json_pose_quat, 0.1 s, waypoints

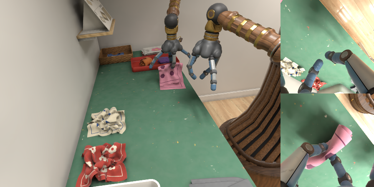R 632 -158 131, 0 0 -100, -2 100 0, 0, tips 0 -11 179, 140 0 160, 0 8 175, -140 0 161. L 560 168 208, 17 0 -99, -99 -1 -17, 15, tips 0 5 177, 140 0 161, 0 -29 179, -140 0 160. Base. Camera 865 964 644, 0 -85 -52, -99 7 -10
{"right": {"position": [0.632, -0.158, 0.131], "rotation": [0.000, -0.009, 1.000, 0.000], "gripper": 0.000, "thumb": [0.000, -0.011, 0.179], "index": [0.140, 0.000, 0.160], "middle": [0.000, 0.008, 0.175], "ring": [-0.140, 0.000, 0.161]}, "left": {"position": [0.560, 0.168, 0.208], "rotation": [0.061, -0.709, 0.700, -0.061], "gripper": 0.015, "thumb": [0.000, 0.005, 0.177], "index": [0.140, 0.000, 0.161], "middle": [0.000, -0.029, 0.179], "ring": [-0.140, 0.000, 0.160]}, "base": [0.000, 0.000, 0.000]}

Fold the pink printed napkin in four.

{"right": {"position": [0.632, -0.148, 0.171], "rotation": [0.000, -0.009, 1.000, 0.008], "thumb": [0.000, -0.003, 0.175], "index": [0.140, 0.000, 0.161], "middle": [0.000, -0.006, 0.166]}, "left": {"gripper": 0.014, "thumb": [0.000, 0.005, 0.176], "ring": [-0.141, 0.000, 0.160]}, "base": [0.001, 0.000, 0.000]}
